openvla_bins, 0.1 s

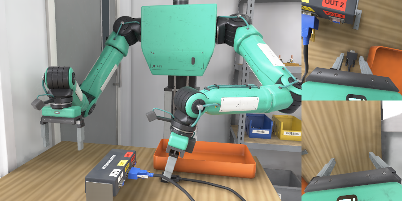R -277 138 820, -1 99 17, -97 -5 23, 110. L 49 200 729, -27 94 20, 17 -16 97, 49. Camera 343, 1 -99 -17

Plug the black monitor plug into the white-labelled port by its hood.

128 128 128 128 128 128 255 128 130 128 129 128 128 114
